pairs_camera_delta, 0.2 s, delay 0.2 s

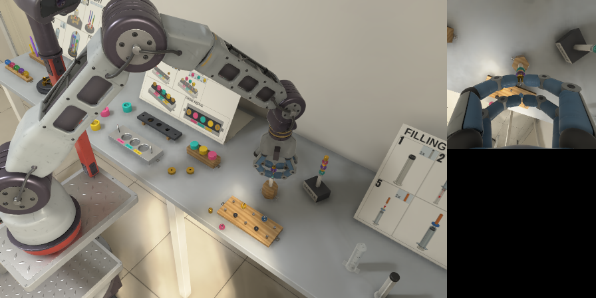R 140 66 1041, -1 71 71, 98 16 -14, 7, tips 18 -12 131, 18 11 131, -18 9 130, -18 -8 130. Camera 1697, 2 -71 -71

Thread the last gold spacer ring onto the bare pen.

position x=+0 y=-3 z=-3 rotation rx=+0.0 ry=+0.4 rz=+0.4 grip=+3 thumb thumb_x=+0 thumb_y=-1 thumb_z=+0 index index_x=+0 index_y=+2 index_z=+0 middle middle_x=+0 middle_y=+2 middle_z=+0 ring ring_x=+0 ring_y=-2 ring_z=+0
